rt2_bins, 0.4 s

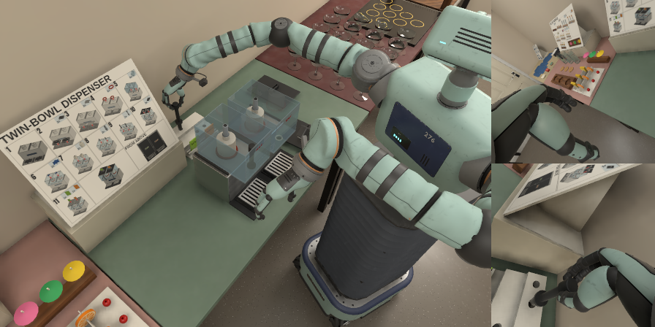R 568 -608 961, 0 -1 -100, 99 -13 0, 15, tips 13 24 104, 20 52 105, 6 52 105. L 542 18 1162, 1 0 -100, -100 -4 -1, 65, tips 13 0 105, 20 -78 106, 6 -78 105. Base. Camera 788 335 1807, -29 -55 -78, -88 47 1

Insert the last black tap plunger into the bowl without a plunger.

0 133 160 180 129 130 128 254 128 128 128 128 128 128 128 128 128 128 128 128 128 128 128 49 128 128 128 128 128 128 128 128 128 128 128 128
